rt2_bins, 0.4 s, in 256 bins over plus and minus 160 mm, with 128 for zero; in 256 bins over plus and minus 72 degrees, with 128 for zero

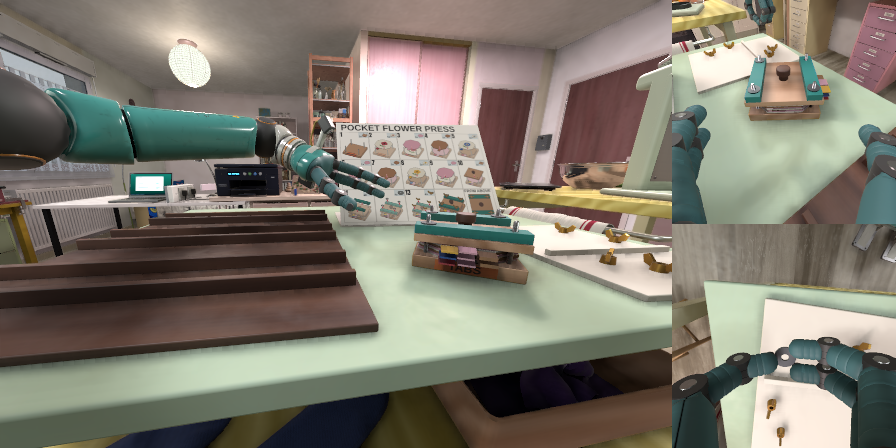R 479 -451 858, 0 0 -100, -37 93 0, 9, tips 0 -14 130, 12 12 130, -12 12 131. L 561 -9 888, -31 -85 -43, -93 37 -7, 126, tips 0 79 143, 12 -77 144, -12 -77 144. Base. Camera 184 9 925, 97 9 -23, 9 -100 0

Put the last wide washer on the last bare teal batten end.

0 125 181 154 128 128 128 255 128 128 128 128 128 128 128 128 128 128 128 128 128 128 128 1 128 128 128 128 128 128 128 128 128 128 128 128
